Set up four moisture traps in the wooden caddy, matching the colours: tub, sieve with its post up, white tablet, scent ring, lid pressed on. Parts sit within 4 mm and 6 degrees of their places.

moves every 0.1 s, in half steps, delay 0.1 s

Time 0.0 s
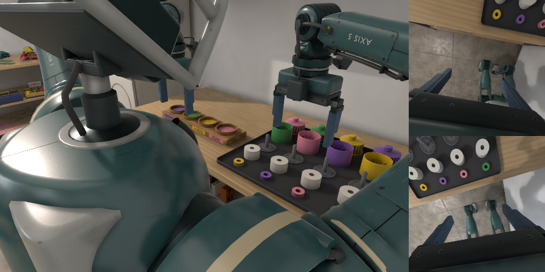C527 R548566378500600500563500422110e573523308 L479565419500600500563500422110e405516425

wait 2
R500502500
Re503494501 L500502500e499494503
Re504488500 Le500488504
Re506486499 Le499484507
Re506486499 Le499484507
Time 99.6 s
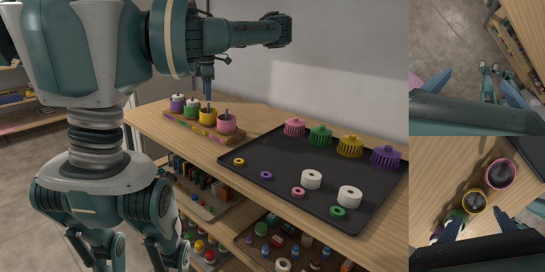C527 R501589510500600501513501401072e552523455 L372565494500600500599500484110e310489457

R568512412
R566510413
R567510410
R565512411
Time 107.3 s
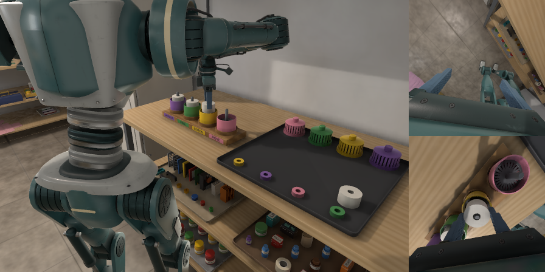C527 R500600514500600501513501401053e549525459 L372565494500600500599500484110e310489457

R500518500
hold
hold
hold
R500502500500500500510
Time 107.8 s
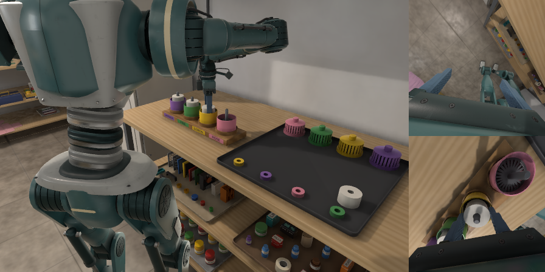C527 R500603514500600501513501401053e548527459 L372565494500600500599500484110e310489457

R500502500500500500509
hold
hold
R500488500500500500510
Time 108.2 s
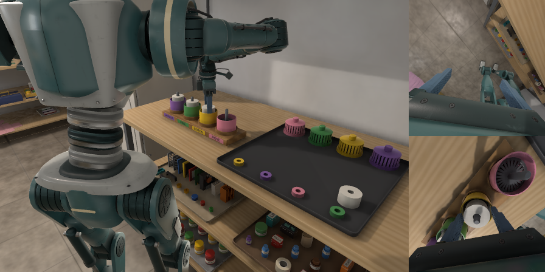C527 R500604514500600500513500401062e548527459 L372565494500600500599500484110e310489457

R500466500
R510446489
R525436467
R543448443
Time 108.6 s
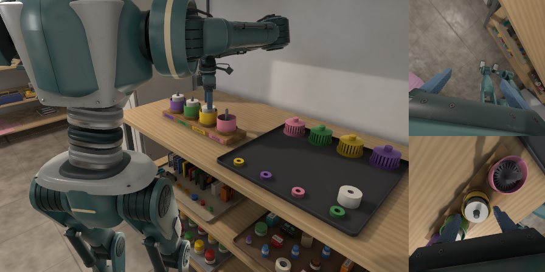C527 R501597513500600501513501401072e550524458 L372565494500600500599500484110e310489457

R557470426
R565496416
R566510413
R565516416
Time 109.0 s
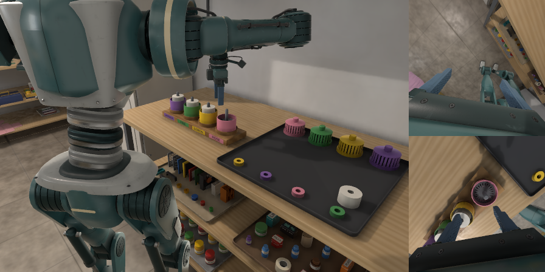C527 R512590498500600501513501401072e560521440 L372565494500600500599500484110e310489457

R565516416
R564516414
R564516414
R564516414
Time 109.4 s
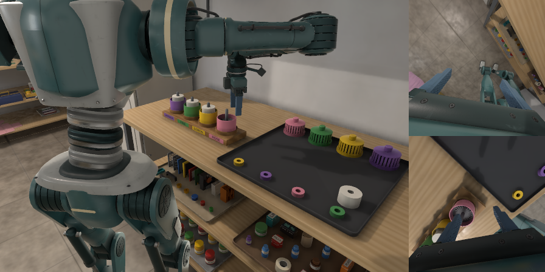C527 R527593480500600501513501401072e566522417 L372565494500600500599500484110e310489457

R567516415
R565516416
R564516414e473500396 Le500500500
R564516414e465500399
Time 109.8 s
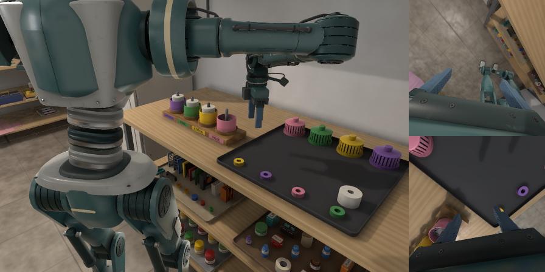C527 R541597462500600501513501401072e564521392 L372565494500600500599500484110e310489457

R565516416e461498410
R566516413e458492418
R564516414e458490431
R565516416e459490437
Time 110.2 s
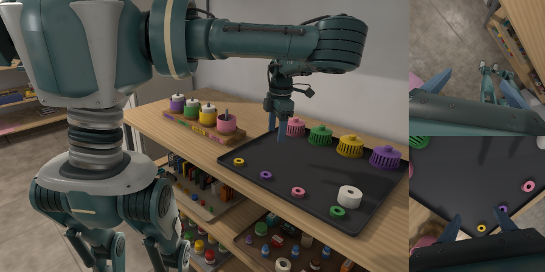C527 R556600443500600501513501401072e555520371 L372565494500600500599500484110e310489457

R565516416e462490449
R565516416e463494457
R564516414e468494464 Le499504498
R564514414e471500469
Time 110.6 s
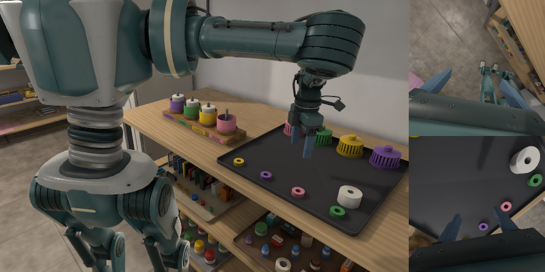C527 R570604425500600501513501401072e547518360 L372565494500600500599500484110e310489457

R564514414e476498476
R563518417e484504485
R562520419e491510491
R554522430
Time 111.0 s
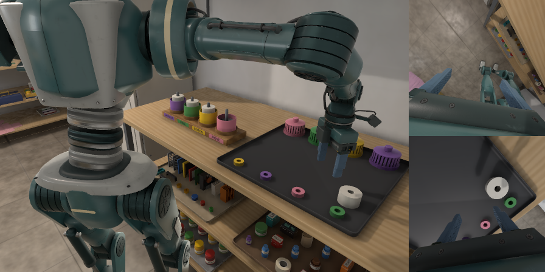C527 R584608407500600501513501401072e542518354 L372565494500600500599500484110e310489457

R540522447
R524516470
R510508489
hold
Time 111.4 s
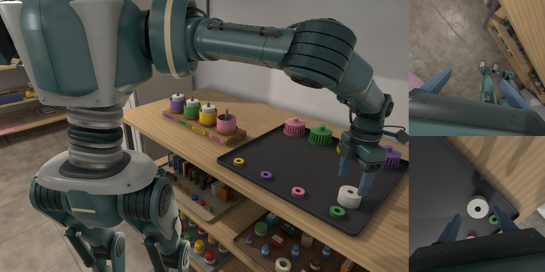C527 R594612395500600501513501401072e541521354 L372565494500600500599500484110e310489457

hold
hold
R500514500
R497530499498500501500
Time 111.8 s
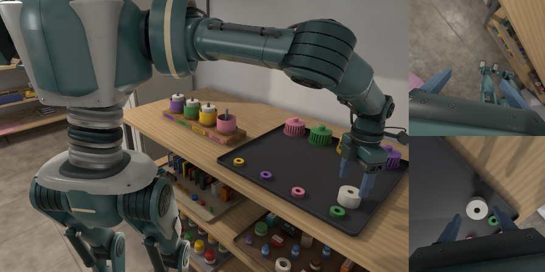C527 R594612395501600501513501401072e541521354 L372565494500600500599500484110e310489457

R498536501499500503500
R500534500e509518509
R500522500e501516502
Re500508500
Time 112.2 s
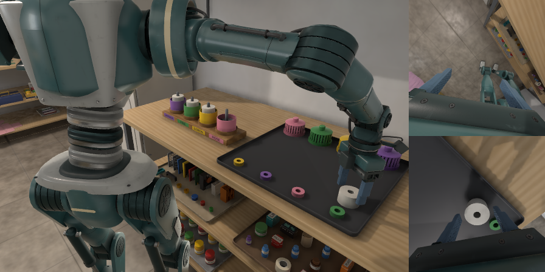C527 R593619395499600500513500401072e543524356 L372565494500600500599500484110e310489457

hold
R500498500500500500477
hold
hold
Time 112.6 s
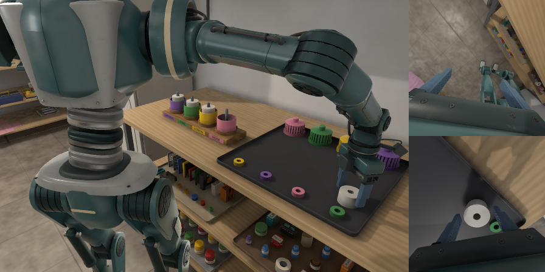C527 R593620395499600500513500401070e543524356 L372565494500600500599500484110e310489457

hold
hold
hold
R500496500500500500494
R496480506
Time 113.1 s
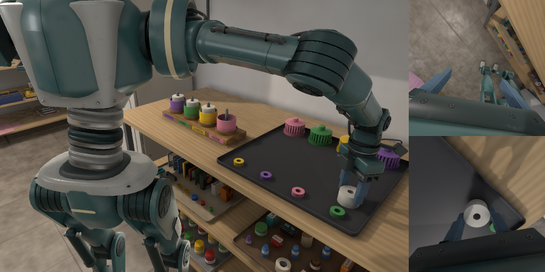C527 R593620395499600500513500401053e543524356 L372565494500600500599500484110e310489457

R490460516
R472452539
R451452566e497478497
R440460582e504486505
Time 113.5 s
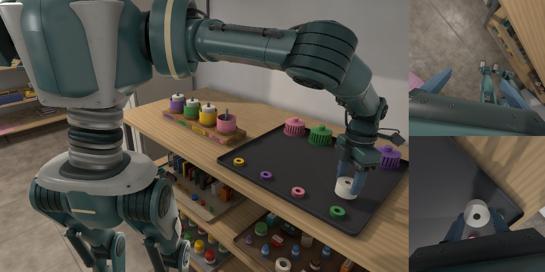C527 R590613399499600500513501401053e542520355 L372565494500600500599500484110e310489457

R438468585e512490512
R436472591e521492521
R434474591e526498528
R435474589500500500500e529506531
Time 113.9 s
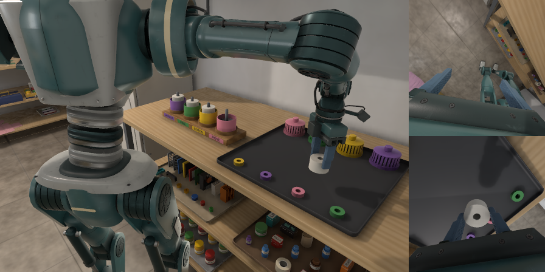C527 R577605417499600500513500401053e545518357 L372565494500600500599500484110e310488458

R435474589e533508540 Le499502498
R435474589e538508551
R434476591e543514557
R436474591502500499500
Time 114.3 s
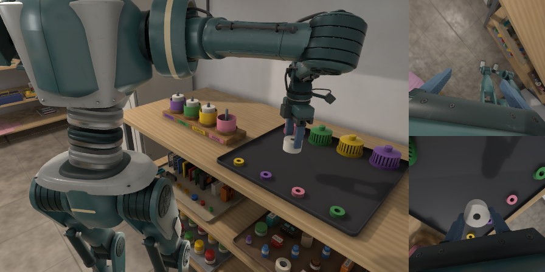C527 R562600436499600500513500401053e552519366 L372565494500600500599500484110e310489457

R435474589
R433474590
R435474589
R435474589
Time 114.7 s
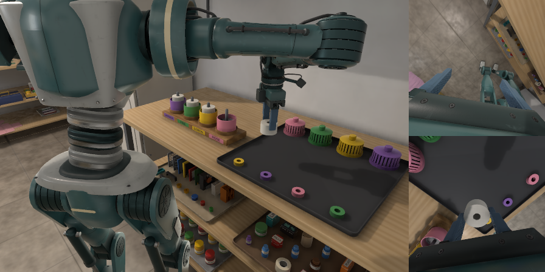C527 R547594455500600500513500401053e561521383 L372565494500600500599500484110e310489457

R436474591
R434474591
R433474590
R435476589
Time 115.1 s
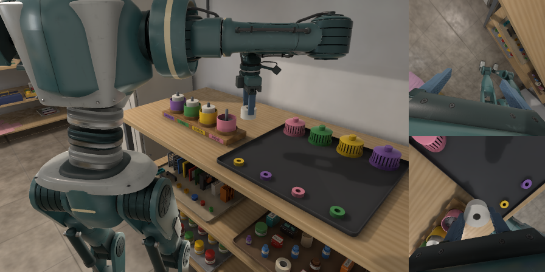C527 R533589474500600500513500401053e566521407 L372565494500600500599500484110e310489457

R437480583e488492611
R450490569e487492587
R465500549e487496559
R482502523e492500530
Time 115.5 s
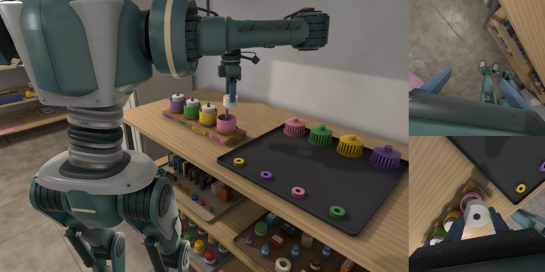C527 R520585491500600500513500401053e563520430 L372565494500600500599500484110e310489457

Re497500508
R500500500
hold
R500502500
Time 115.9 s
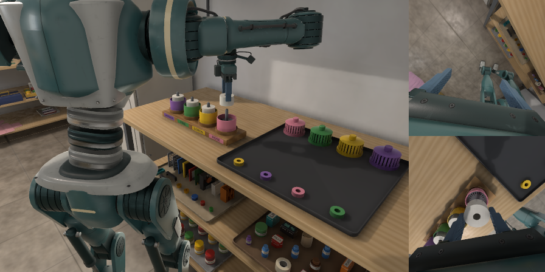C527 R517585494499600500513500401053e562520434 L372565494500600500599500484110e310489457

R502514499
R502528499
R500534500
R500534500
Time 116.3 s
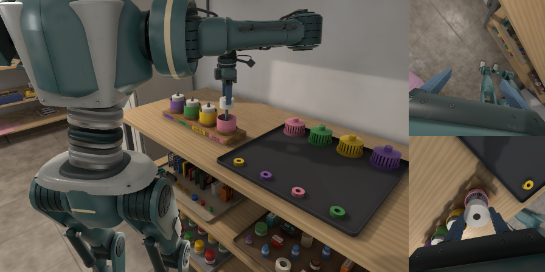C527 R518589494499600500513500401053e562521434 L372565494500600500599500484110e310489457

R500534500
R500534500
R502534499
R501534497
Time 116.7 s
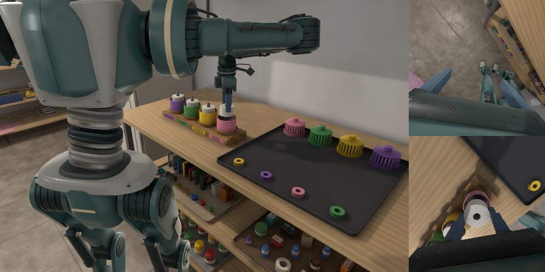C527 R518597494499600500513500401053e562524435 L372565494500600500599500484110e310489457

R500532500
R500528500
R500516500
hold
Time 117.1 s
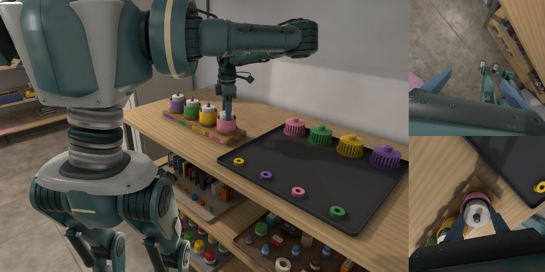C527 R518603494499600500513500401053e561526436 L372565494500600500599500484110e310489457

hold
R500500500499500498510
R500500500499500498509
hold
hold
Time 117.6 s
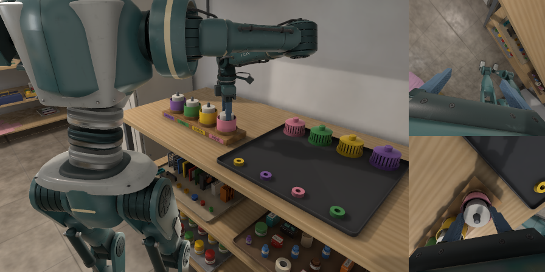C527 R518603494500600500513500401063e561526437 L372565494500600500599500484110e310489457

R500490500500500500510
R500468500
R504446489
R511430471e514472458 Le500500500
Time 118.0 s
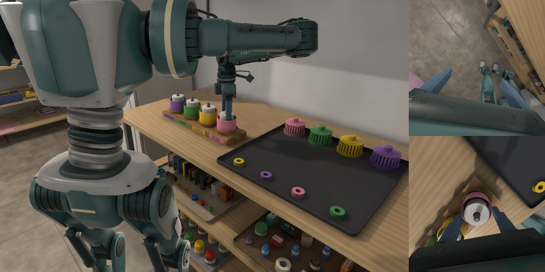C527 R518600494500600500513500401072e561526436 L372565494500600500599500484110e310489457

R518444443500500500482e519476434
R528474417
R533508404
R534528401
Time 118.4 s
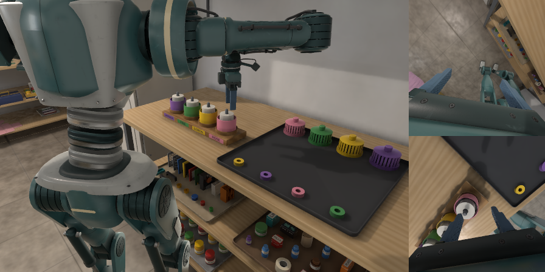C527 R522590483500600501513501401059e565521422 L372565494500600500599500484110e310489457

R533536404
R534540401
R533540404
R533538404
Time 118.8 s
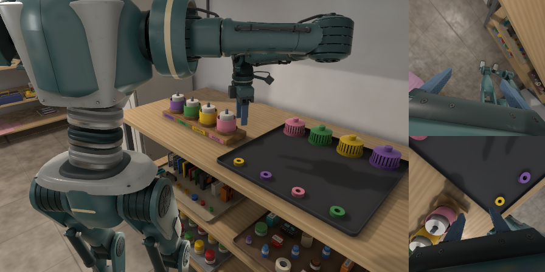C527 R529597462500600501513501401054e565522398 L372565494500600500599500484110e310489457

R534538401e465488397
R533538404e458486403
R531538409
R531540407
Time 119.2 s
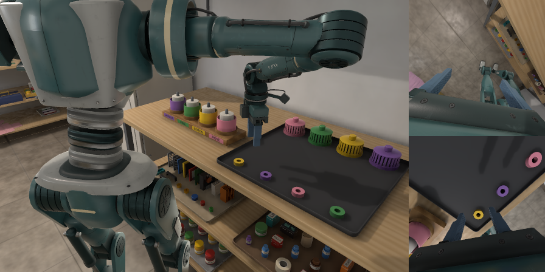C527 R537605442500600501513501401054e558518376 L372565494500600500599500484110e310489457

R526538422
R520536443
R513526466e489496485
hold
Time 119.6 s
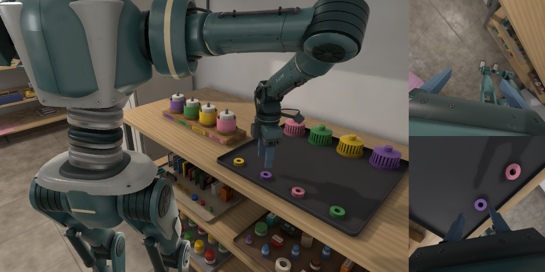C527 R542613425500600501513501401054e551513365 L372565494500600500599500484110e310489457

hold
hold
R500500500
R500504500
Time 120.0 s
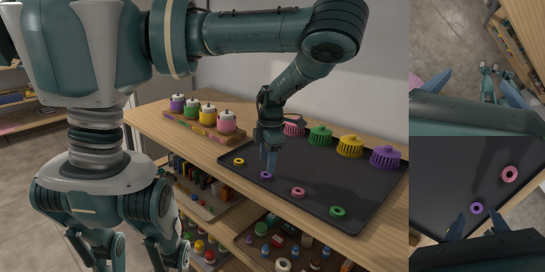C527 R543615424500600501513501401054e550513364 L372565494500600500599500484110e310489457

R500520500
R501536502
R501546502
R501542502
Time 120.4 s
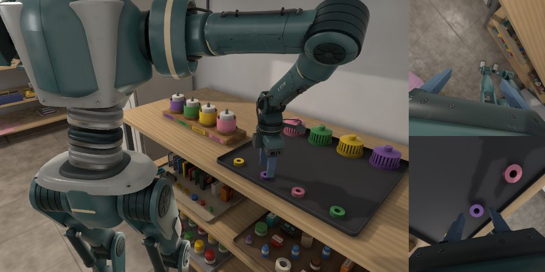C527 R543620424500600500513500401054e552514367 L372565494500600500599500484110e310489457

R500526500
hold
hold
R500500500501500502475
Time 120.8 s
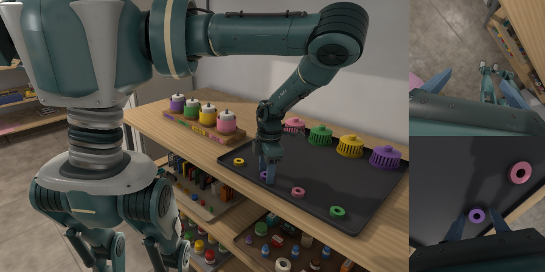C527 R543625424500600501513501401054e555516371 L372565494500600500599500484110e310489457

R500500500
R500500500500500500500
hold
hold
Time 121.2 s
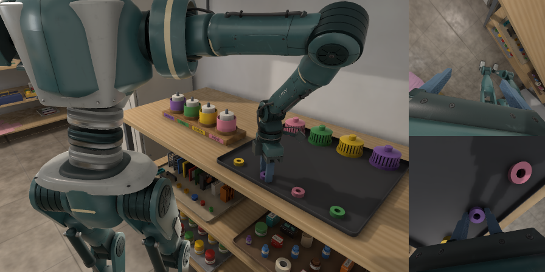C527 R543625424500600501513501401033e555516371 L372565494500600500599500484110e310489457

hold
R500496500
R497476503500500500494
R492456512
R478446539
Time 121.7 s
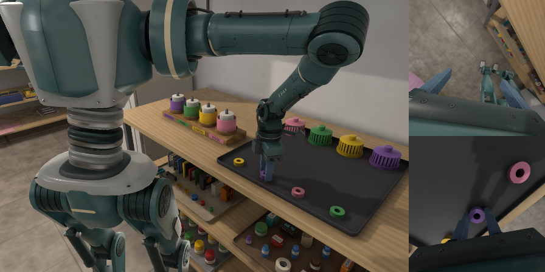C527 R543623424500600501513501401033e554516370 L372565494500600500599500484110e310489457

R462444566
R449454587
R444468595
R443476598
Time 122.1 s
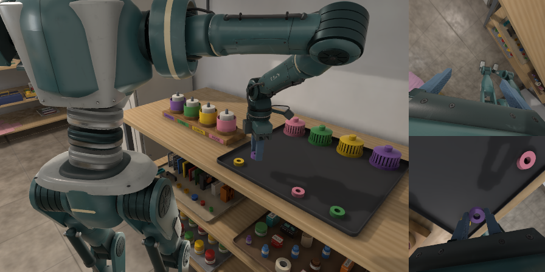C527 R535611436500600501513501401033e557517376 L372565494500600500599500484110e310489457

R444478600
R443478598
R442478596
R441478599e505506632
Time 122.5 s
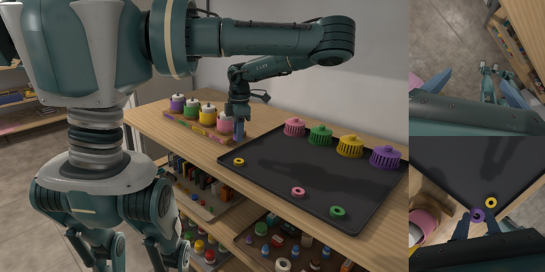C527 R523606457500600500513500401033e565523401 L372565494500600500599500484110e310489457

R441480599
R443480598
R441480597503500501500
R441478597
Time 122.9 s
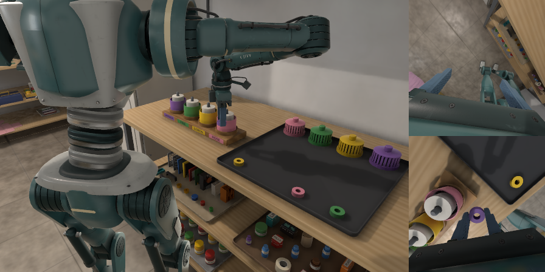C527 R510602478500600500513500401033e564524429 L372565494500600500599500484110e310489457

R441478597
R441478599
R442478596e445490588
R441478599
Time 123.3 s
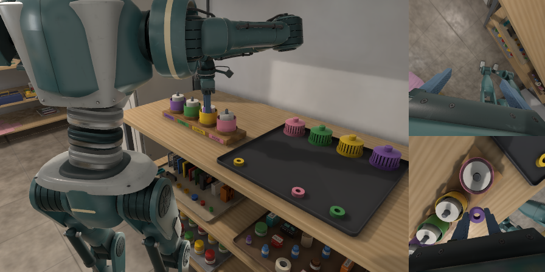C527 R498597499500600500513500401033e554524452 L372565494500600500599500484110e310489457

R443478598
R443478598
R444480595
R442480596
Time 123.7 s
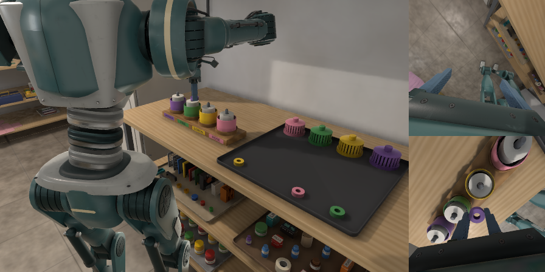C527 R485592520500600500513500401033e539523469 L372565494500600500599500484110e310489457

R442480596
R442484596
R447492592
R460506571
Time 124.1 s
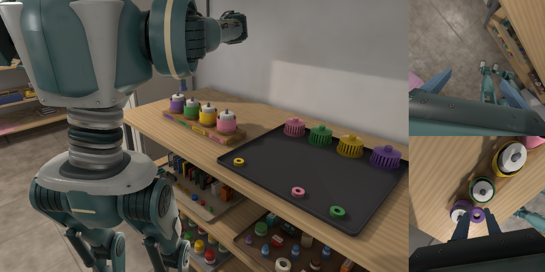C527 R472588540500600500513500401033e519523482 L372565494500600500599500484110e310489457

R475518546
R489516525
hold
R503502501500500500500
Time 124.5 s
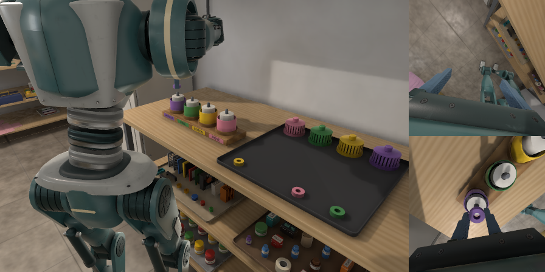C527 R465590551500600501513501401033e503525487 L372565494500600500599500484110e310489457

hold
hold
R500512500
R500526500
